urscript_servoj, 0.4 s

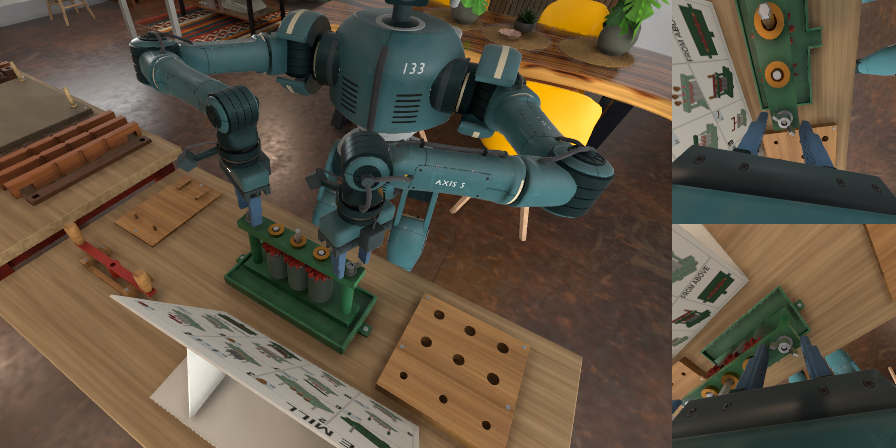R joints 97 39 -88 106 -83 95 101, 436 -141 988, 1 0 -100, -55 -83 0, 45. L joints 95 26 -85 92 94 -96 -54, 474 80 989, 1 -1 -100, -86 52 -1, 45. Torso joints 360. Base. Camera 846 181 1475, -66 -24 -72, -38 92 5
servoj([1.6958, 0.6826, -1.5295, 1.8482, -1.4496, 1.6562, 1.7573]) # right
rq_move(151) # right
servoj([1.6510, 0.4539, -1.4822, 1.6110, 1.6432, -1.6834, -0.9481]) # left
rq_move(151) # left
set_torso([0.360])
set_base([0.000, 0.000, 0.0000])

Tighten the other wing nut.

servoj([1.6694, 0.6848, -1.4864, 1.8516, -1.4612, 1.6847, 0.8153]) # right
servoj([1.6879, 0.4555, -1.5225, 1.6088, 1.6752, -1.6578, -0.0057]) # left
set_torso([0.356])
set_base([0.000, 0.000, -0.0001])
